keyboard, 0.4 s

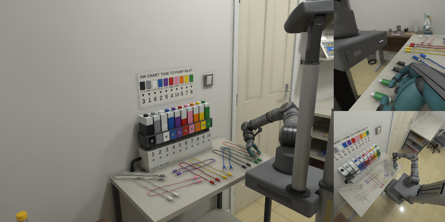R 507 672 1334, 46 68 -57, -78 0 -63, 11, tips 15 23 91, 15 56 92, 5 37 63. Base. Camera 696, -1 26 96, 100 5 0

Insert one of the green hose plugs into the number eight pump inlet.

> d2 f3 s3 k1
